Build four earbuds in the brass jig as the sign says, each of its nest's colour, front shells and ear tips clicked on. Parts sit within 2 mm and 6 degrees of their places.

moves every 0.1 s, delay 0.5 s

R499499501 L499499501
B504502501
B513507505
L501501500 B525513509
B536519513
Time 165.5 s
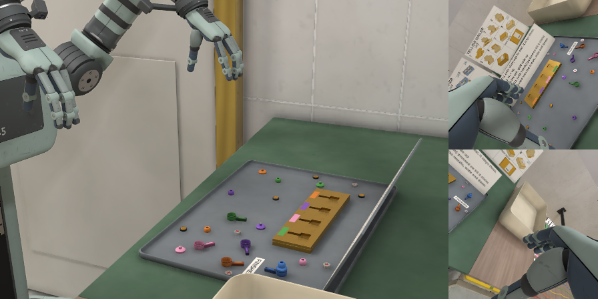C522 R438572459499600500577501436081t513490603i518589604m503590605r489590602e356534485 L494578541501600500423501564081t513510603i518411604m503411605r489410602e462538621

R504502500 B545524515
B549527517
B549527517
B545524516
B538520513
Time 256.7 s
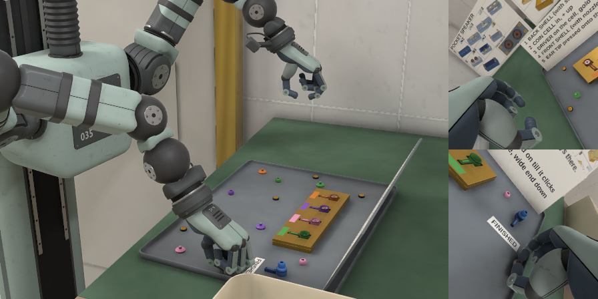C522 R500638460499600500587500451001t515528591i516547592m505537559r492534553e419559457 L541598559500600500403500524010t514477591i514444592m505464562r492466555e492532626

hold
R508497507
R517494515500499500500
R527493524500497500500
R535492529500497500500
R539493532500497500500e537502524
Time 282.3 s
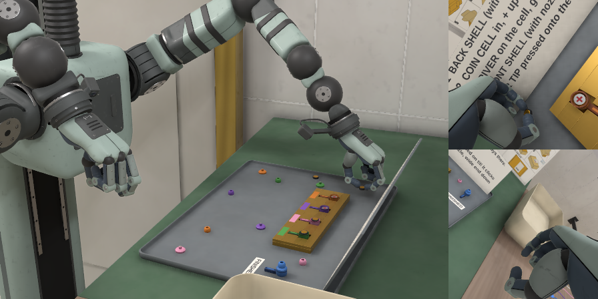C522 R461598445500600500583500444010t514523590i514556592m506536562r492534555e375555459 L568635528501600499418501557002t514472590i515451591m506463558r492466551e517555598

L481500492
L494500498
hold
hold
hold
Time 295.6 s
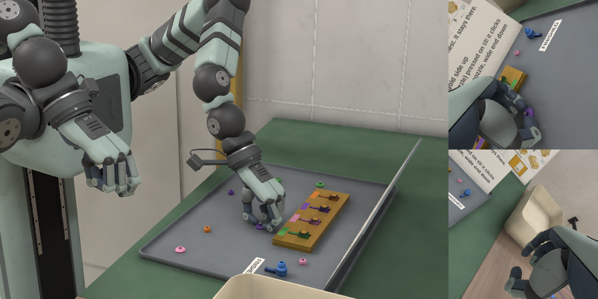C522 R460598445500600500583500444010t514523590i514556592m506536562r492534555e375555458 L516639498501600499429501570006t514475590i515450591m505464561r492466554e503550571

hold
L510496505
L522493510
L535490514
L544490517
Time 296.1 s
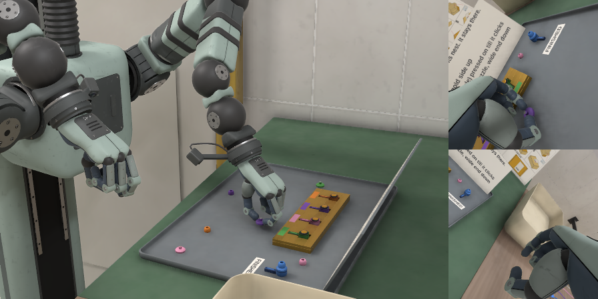C522 R460598445500600500583500444010t514523590i514556592m506536562r492534555e375555458 L516637498501600499429501571005t515475591i515450593m505464558r492466551e502548572

L545493518
L541497517
L532498513
L522499509
L512499505
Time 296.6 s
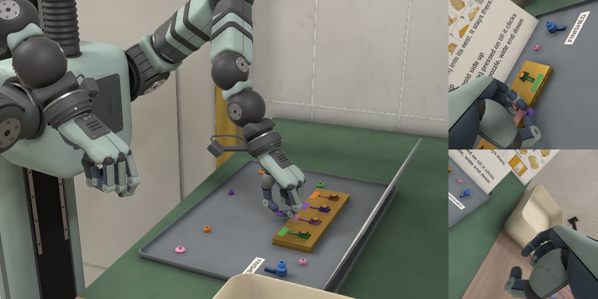C522 R460598445500600500583500444010t514523590i514556592m506536562r492534555e375555458 L527634502501600499429501570005t515475591i515450593m505464558r492465551e505548578

hold
hold
hold
hold
L499502501
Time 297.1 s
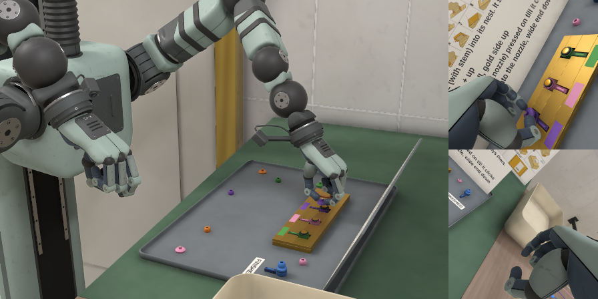C522 R460598445500600500583500444010t514523590i514556592m506536562r492534555e375555458 L545632508501600500429501571005t515475591i515450593m505464558r492465551e511550586

L499504501
L500504501
hold
L501501501
L501501501
L501501501
L500501501
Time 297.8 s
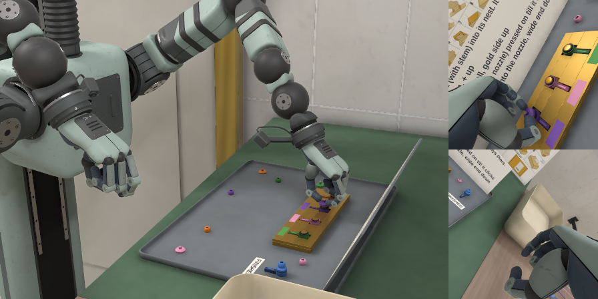C522 R460598445500600500583500444010t514523590i514556592m506536562r492534555e375555458 L546633508501600500429501570005t515475591i515450593m505464558r492465551e512551586

hold
hold
hold
L500500501500499500500t500499500i500502499
Lt500499500i500501500
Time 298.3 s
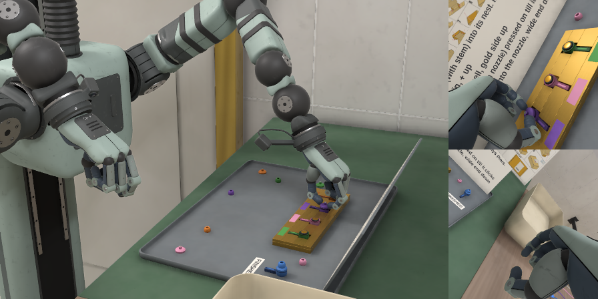C522 R460598445500600500583500444010t514523590i514556592m506536562r492534555e375555458 L546634508501600499429501570005t515475591i515450593m505464558r492465551e512552586

Lt500501500i500499500
hold
Lt500502500i500498500
Lt500502500i500498500
L499497501t499505500i499495500
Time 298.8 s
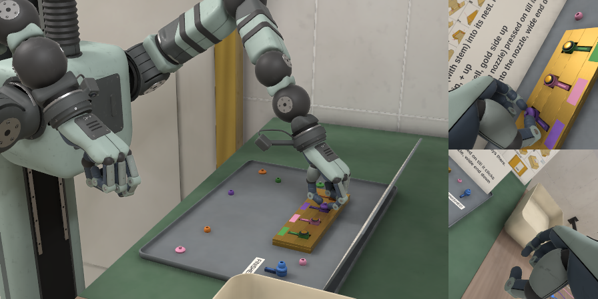C522 R460598445500600500583500444010t514523590i514556592m506536562r492534555e375555458 L546634508501600499429501570005t515475591i515450593m505464558r492465551e512552586

L499494501500501500500t500498500i500503499m500500505r500501505
L499493502t500495500i501506499
L500493502t501495500i501506499
Lt500496500i500505500
Li500505500
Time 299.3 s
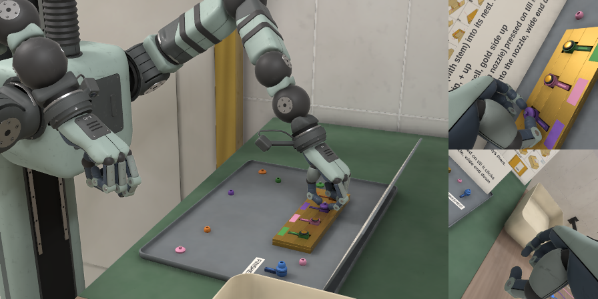C522 R460598445500600500583500444010t514523590i514556592m506536562r492534555e375555458 L546635508501600500428501570008t515476591i515448593m505464558r492465551e512552585

Lt500498500i501505500
Lt500497500
L499502502t500496500
L499506502t500495500
L499509503t500495500
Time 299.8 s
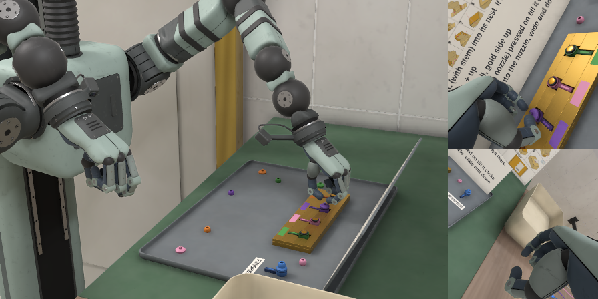C522 R460598445500600500583500444010t514523590i514556592m506536562r492534555e375555458 L546632508501600500429501570003t515473591i515453592m505464562r492466555e511550586

L499513504t500495499
L498516505t500496497i500502499
L499519506t501496497i500503499m500500498r500500499e507511500
L499521506r500500498
L499521507i500503502m500500498
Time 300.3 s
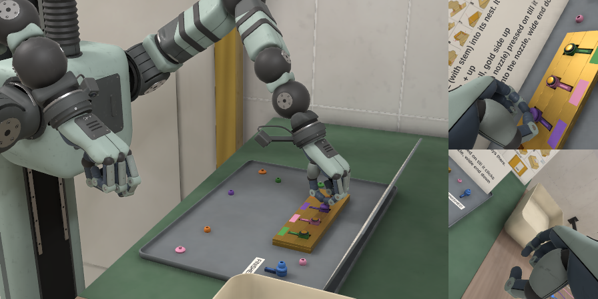C522 R460598445500600500583500444010t514523590i514556592m506536562r492534555e375555458 L546633509501600499429501570000t515469591i517458591m505464562r492466556e512551586

L498521507
L498519507
L500512505t501494499i500503503m500500499r500500499
L501504502i500504502
L501499501t500497500i499498504
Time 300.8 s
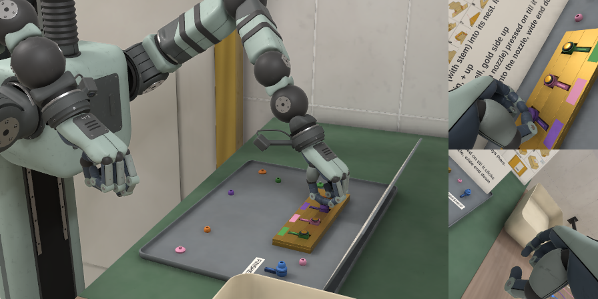C522 R460598445501600500583500444010t514523590i514556592m506536562r492534555e375555458 L546634508502600497429503570000t514469589i517458586m505463561r492466555e513553587

L501495501t500504500i498489504m500500502r500500501
L500492501t500510500i498483503r500500503
L500491501t500511501i498484502
L499493501i499491501m500500501
Li499497500
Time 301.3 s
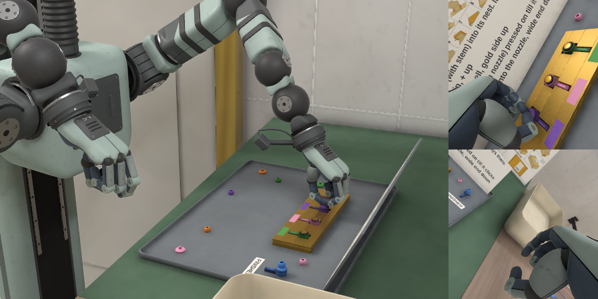C522 R460598445500600500583500444010t514523590i514556592m506536562r492534555e376555458 L546634508501600499429502570000t514469590i517460587m506463560r492466553e513552586

L500499501t500501500
hold
L500500503
L500500510
L501499519500499500500
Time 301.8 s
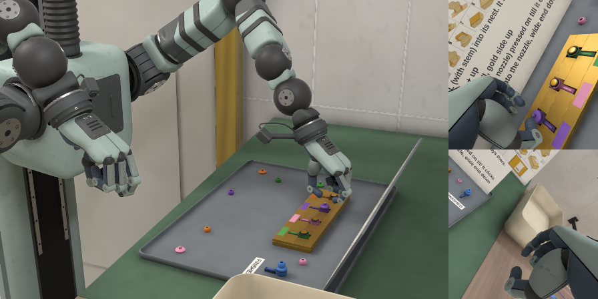C522 R460598445500600500583500444010t514523590i514556592m506536562r492534555e375555459 L547631508501600500429501570013t514479591i514442592m506464562r492466556e511551587

L502500530500497500500
L503502538500497500500
L503503541500497500500
L502505542500497500500
L502507539500497500500
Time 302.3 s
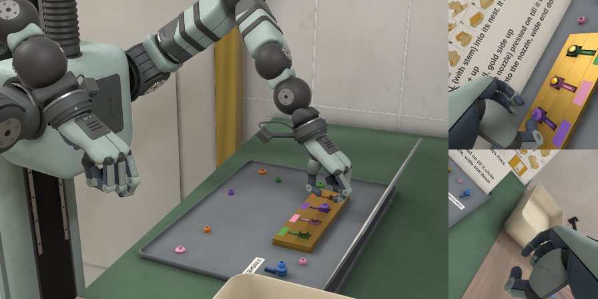C522 R460598445500600500583500444010t514523590i514556592m506536562r492534555e375555459 L547631510501600500429501570014t514479591i514442592m506464562r492466556e512550588

L502507535500497500500e504506530
L502506528
L501505519500499500500
L500503510
hold
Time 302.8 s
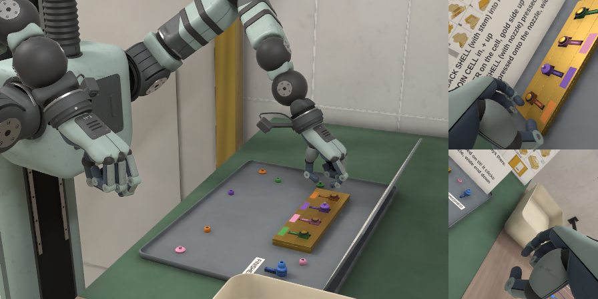C522 R460598445500600500583500444010t514523590i514556592m506536562r492534555e375555458 L549632529501600500425501566014t514479591i514442592m506464562r492466556e513548604

hold
hold
hold
L500502500t500498500i500502500
L500505500
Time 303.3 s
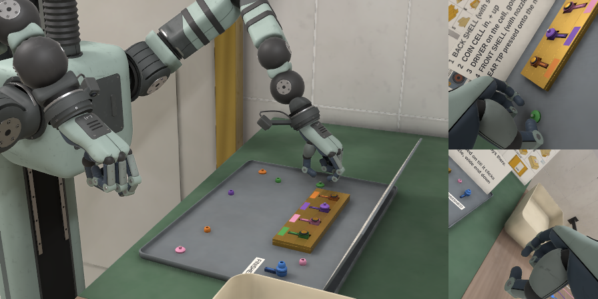C522 R461598445500600500583500444010t514523590i514556592m506536562r492534555e375555458 L550635542501600500423501564014t514479591i514442592m506464562r492466556e514550615

L499507501t500496499i500504499m500500498r500500498
L499508501t500499500i500501500m500500501r500500499
L500506501t500499499i500502499m499500500
Lt500501500i500500501m500500501r500500501
hold
Lt500500501i500501501
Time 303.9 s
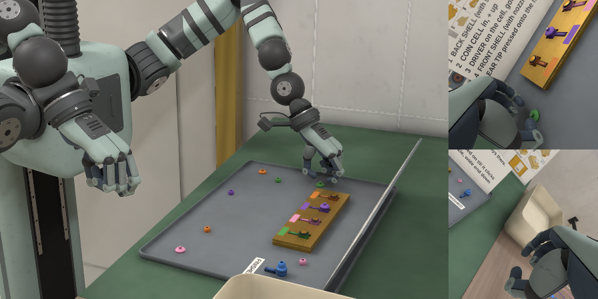C522 R460598445500600500583500444010t514523590i514556592m506536562r492534555e375555458 L550636542501600500423501564012t514478591i514443592m506464562r492466556e515551615

Lt500496501i500505500
L499500500
Lt501496500i501506500
Lt501499500i501505500
Lt500500499i500502499
L499500501t500498498i500503497m500500498r500500497
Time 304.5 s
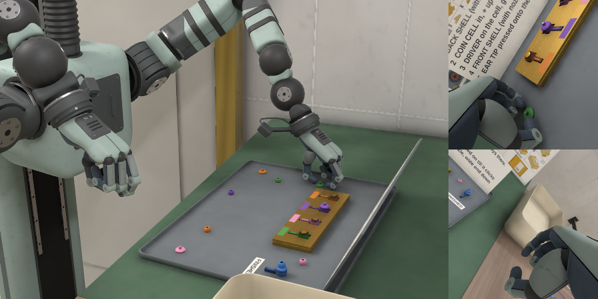C522 R460598445500600500583500444010t514523590i514556592m506536562r492534555e375555458 L550639542501600500423501564010t514477591i514445592m506464562r492466555e516552614

L499499501m500500497
L499497501t501495498i501504498
L500493501i501504499m500500497r500500498
L500491501m500500497r500500498
Lr500500498
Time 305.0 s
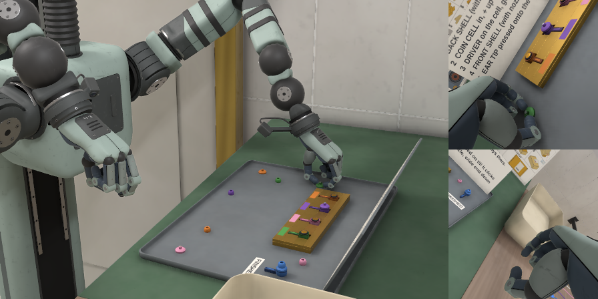C522 R461598445500600500583500444010t514523590i514556592m506536562r492534555e375555458 L550639542501600500423501564005t514475591i515450592m506464562r492466555e516552614

L499498501m500500498r500499498
hold
hold
L497496491
L494493480500501500500
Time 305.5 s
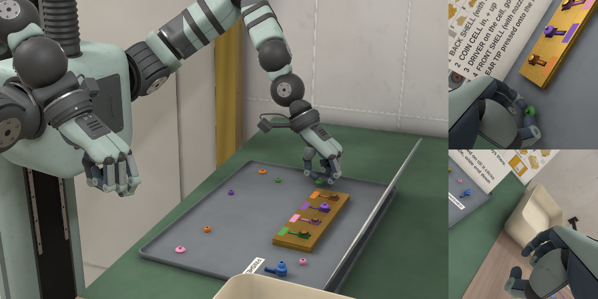C522 R460598445500600500583500444010t514523590i514556592m506536562r492534555e375555458 L550636542501600500423501564005t515474590i516450592m506463557r492466551e515551615

L491492468
L488491460500502500500
L487492456
L487492456499502500500
L487494457499502500500
L487496457500502500500
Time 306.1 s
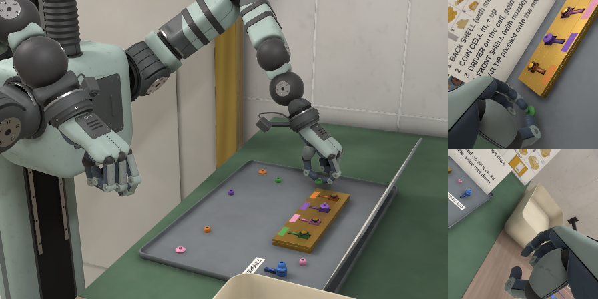C522 R461598445500600500583500444010t514523590i514556592m506536562r492534555e375555458 L549635538501600500424501565005t515474590i516450592m506463556r492465550e514549611

L488499456500502500500
L488502456499502500500
L488503459499502500500e492514465
L489501464500502499500e492514469
L492500473500502499500e492511475
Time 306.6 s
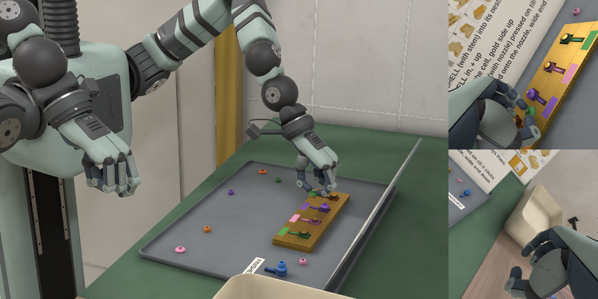C522 R460598445500600500583500444010t514523590i514556592m506536562r492534555e375555458 L542631514501600500426501567005t515474590i516450592m506463556r492465550e511548590

L494499481
L497500491
hold
hold
L500499502
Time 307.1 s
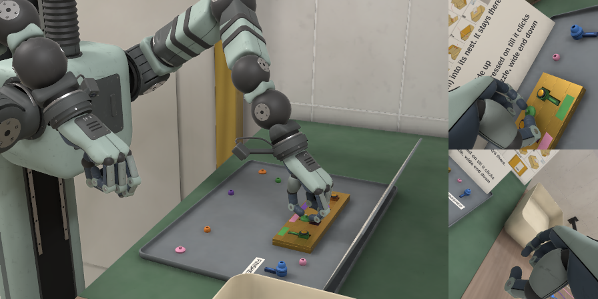C522 R460598445500600500583500444010t514523590i514556592m506536562r492534555e375555458 L535632491501600500428500570005t515474590i516450592m506463556r492465550e505553571

hold
L500501501
L500503502
L500503502
L501502501
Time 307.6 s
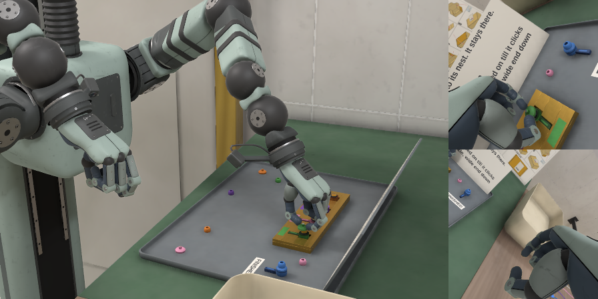C522 R460598445500600500583500444010t514523590i514556592m506536562r492534555e375555458 L533633485501600500429501571005t515474590i516450592m506463556r492465550e503555566

L502502501
hold
L501501501
hold
Lt500497499m500499499r500500499
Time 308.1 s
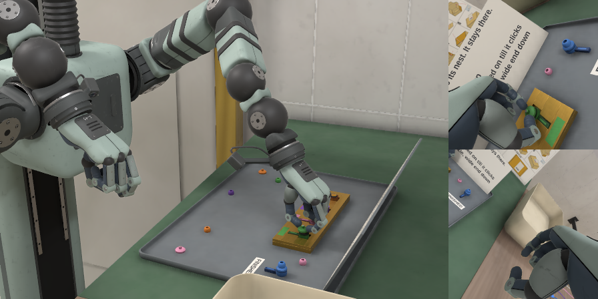C522 R460598445500600500583500444010t514523590i514556592m506536562r492534555e375555458 L533634485501600500429501571005t515474590i516450592m506463556r492465550e503555566

hold
hold
L499500501500499500500i500503498
Lt500499500i500501500
Lt500501500i500499500
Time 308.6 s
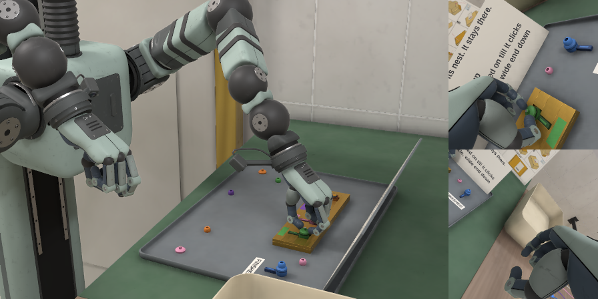C522 R460598445500600500583500444010t514523590i514556592m506536562r492534555e375555458 L534634485501600499429501571005t515474590i516450592m506463556r492465550e504556566

hold
Li500498500
Lt500502500i500498500
L499497501t500504500i500496500
L499494501500501500500t500498500i500502500m500501508r500501507
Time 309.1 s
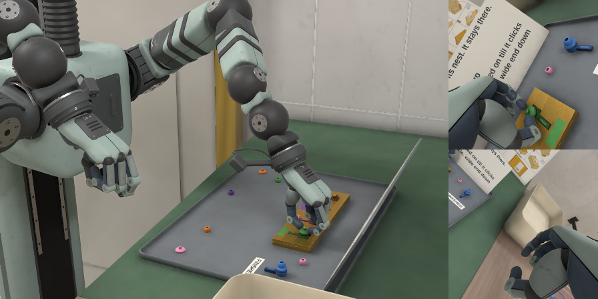C522 R460598445500600500583500444010t514523590i514556592m506536562r492534555e375555458 L534634485501600500428501570005t515474591i515450592m506463555r492465549e504556565

L498492500t500495500i500505500
L499493500t500495500i500505500
L499496500t500496500i500505500
L499498501i501505500
Lt500498500i501505500
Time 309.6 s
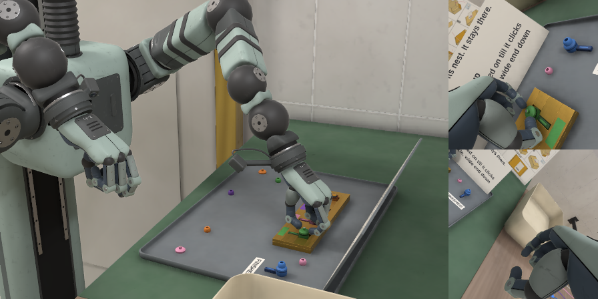C522 R460598445500600500583500444010t514523590i514556592m506536562r492534555e375555458 L534634485501600500429501570010t515477590i515447592m506463555r492465549e503556565

L500500502t500497500
L500502502t500496500
L500506502t500495500
L499509502t500495500
L498512504t500495499
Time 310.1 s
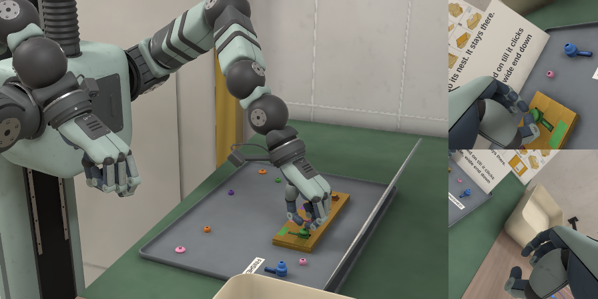C522 R460598445500600500583500444010t514523590i514556592m506536562r492534555e375555458 L533632485501600500429501571000t515471591i516455592m506464563r492466556e503555565

L498516505t501493495i501506497m500500499r500500499
L498520505t502488492i502511494m500500497r500500497
L498521505t502490494i502509496
L499521505t501492497i501506500m500500497
Lt501492497m500500497r500500498
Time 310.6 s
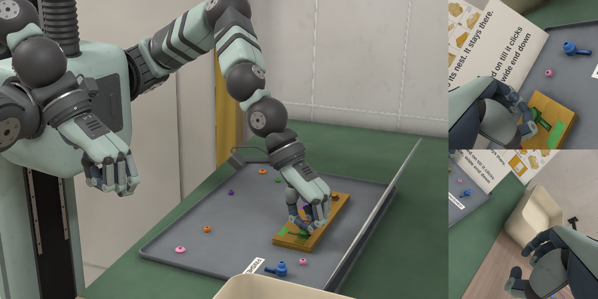C522 R460598445500600500583500444010t514523590i514556592m506536562r492534555e375554458 L533633485501600499429502570000t515468591i517458590m506464563r492466556e503555565

L498518505t501491497
L499511504t501490496i501506500r500499498
L501504502
L502499501t501495498i500501502m500500501r500500501
L502495501t500504501i498490504m499500502r500501503
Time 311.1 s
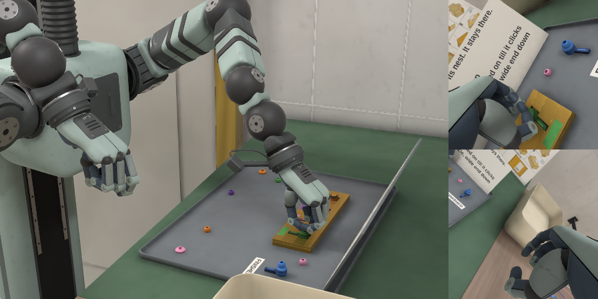C522 R460598445501600500583500444010t514523590i514556592m506536562r492534555e375554458 L533634485502600497429503570000t515468589i517459586m506463559r492466553e504556565

L501492501500500500500t499510501i497483503r500501504
L500491501t499511501m500500502r500500503
L499493501i499491500m500500502r500500502
Lt500504500
Lm500500502
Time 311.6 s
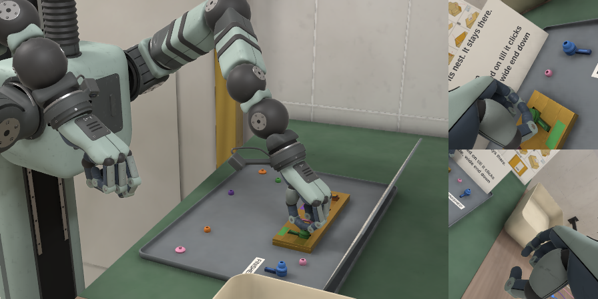C522 R461598445500600500583500444010t514523590i514556592m506536562r492534555e375555458 L534633485501600500429501571000t515468590i517459589m506463558r492466551e503556565

Li500499500
L498499501
L489499500500504500500
L477499499500509500500
L464500498500514500500
L453500496500517500500
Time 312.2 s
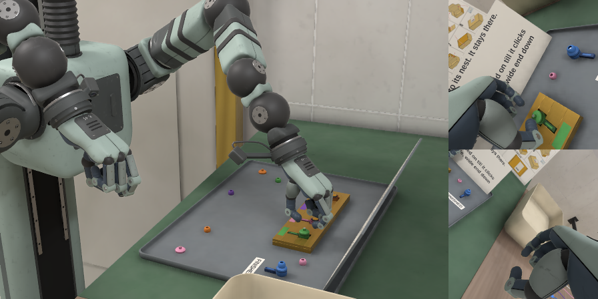C522 R460598445500600500583500444010t514523590i514556592m506536562r492534555e375554458 L534631484501600500429501571014t514479591i514442591m505464562r492466555e502554565

L449501495500519500500
L448503495500520501500e497498499
L448504495499519501500
L449505495499519500500
L452506496500518500500
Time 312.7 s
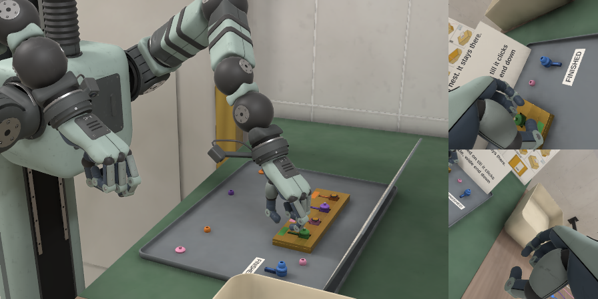C522 R460598445500600500583500444010t514523590i514556592m506536562r492534555e375555458 L522631483501600500441501581014t514479591i514442591m505464562r492466555e501552567

L457506497500516500500
L466505497500513500500
L477504498500509500500
L488502500500505501500
hold
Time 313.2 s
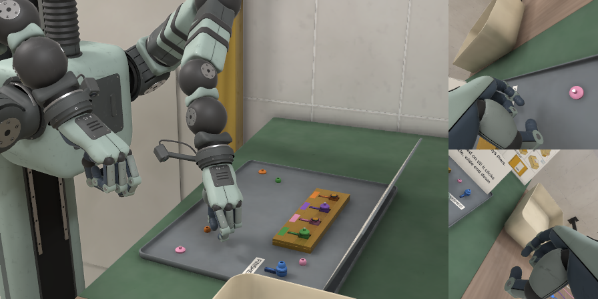C522 R460598445500600500583500444010t514523590i514556592m506536562r492534555e375555458 L494633480501600499474501596014t514479591i514442591m505464562r492466555e498549566

hold
hold
L500502501t500498500i500501500
L500505501t500498499
L500507501t500496499i500503499m500500498r500500498
